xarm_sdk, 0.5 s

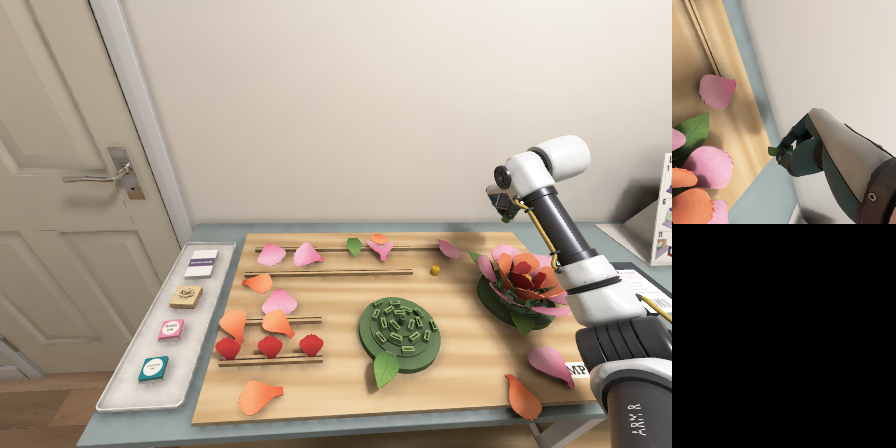R 480 -673 142, -10 -50 -86, 99 0 -11, 0, tips 12 40 123, 17 49 124, 7 45 62, -10 43 56, -22 42 51. Base. Head -24 30. Camera 132 -43 515, 73 -35 -59, -40 -91 4
arm.set_servo_cartesian([479.9, -672.6, 142.3, -172.6, 29.6, 93.5])
arm.set_gripper_position(0)
arm.move_thumb(12.1, 39.7, 123.3)
arm.move_index(17.0, 49.4, 124.2)
arm.move_middle(6.6, 44.7, 62.4)
arm.move_ring(-10.2, 43.4, 55.8)
arm.move_little(-22.1, 42.2, 51.1)
base.move(0.0, 0.0, 0.0)
head.move(-24.1, 30.0)

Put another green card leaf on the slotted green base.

arm.set_servo_cartesian([487.5, -663.0, 151.3, -177.2, 20.3, 83.1])
arm.move_thumb(21.2, 48.8, 120.3)
arm.move_index(18.0, 42.4, 121.2)
arm.move_middle(6.6, 44.7, 62.3)
arm.move_ring(-10.3, 43.0, 55.7)
arm.move_little(-21.5, 41.7, 51.2)
